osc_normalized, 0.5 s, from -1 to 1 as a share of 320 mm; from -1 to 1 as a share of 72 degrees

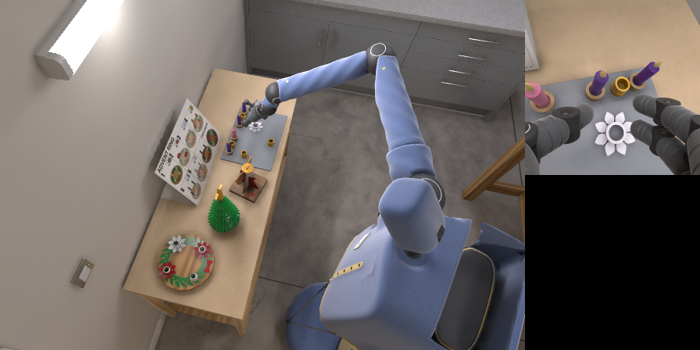R 889 -530 135, 54 -22 -81, -7 -97 22, 40, tips 0 -32 177, 15 31 178, -15 31 178. Base. Camera 244 424 1576, 25 -42 -87, -85 -52 1

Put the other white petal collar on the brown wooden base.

[-0.070, -0.049, -0.122, -0.009, -0.009, 0.003, 0.47, 0.000, 0.000, 0.000, 0.000, 0.000, 0.000, 0.000, 0.000, 0.000, 0.000, 0.000, 0.000]
